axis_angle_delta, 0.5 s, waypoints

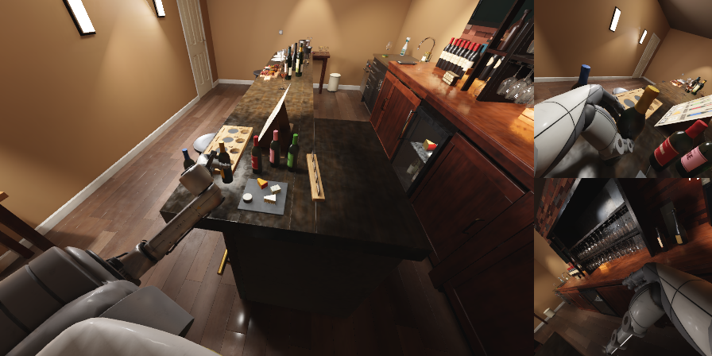R 670 -431 352, 80 44 -40, 48 -88 1, 104, tips 9 -10 133, 25 112 135, 6 113 135, -11 113 131. L 613 519 144, 83 -15 -53, -18 -98 -1, 40, tips 14 -21 134, 25 -78 136, 6 -78 135, -11 -47 60. Base. Head 29 41. Camera 129 41 637, 65 37 -66, 49 -87 0

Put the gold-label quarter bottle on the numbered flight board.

right position: 0.0 0.0 0.0; rotation: 0.12 -0.96 0.26 0.1; thumb: 0.0 0.0 0.0; index: 0.0 0.0 0.0; middle: 0.0 0.0 0.0; ring: 0.0 0.0 0.0
left position: -0.1 -0.1 14.0; rotation: 0.56 -0.83 0.02 0.1; gripper: 2.5; thumb: 0.2 -3.8 -1.3; index: -0.2 2.0 -0.5; middle: 0.0 1.7 -0.6; ring: 0.0 0.0 0.0
